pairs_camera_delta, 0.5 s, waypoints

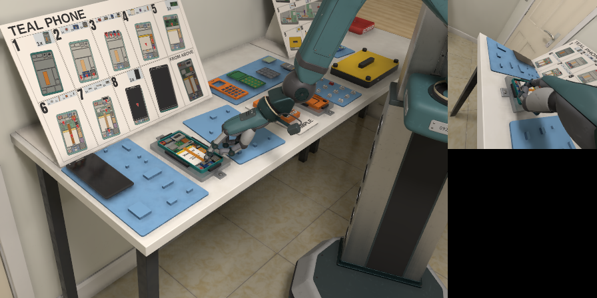R 21 19 1154, -19 80 56, -98 -13 -15, 0, tips 33 78 95, 29 110 122, 6 40 64. Base. Camera 1507, 7 -81 -58

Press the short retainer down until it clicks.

position x=+3 y=+17 z=+12 rotation rx=-0.1 ry=-0.1 rz=-0.1 thumb thumb_x=+1 thumb_y=+0 thumb_z=+1 index index_x=+0 index_y=+0 index_z=+0 middle middle_x=+0 middle_y=+0 middle_z=+1 | base forward=+0 left=+0 turn_left=+0.0
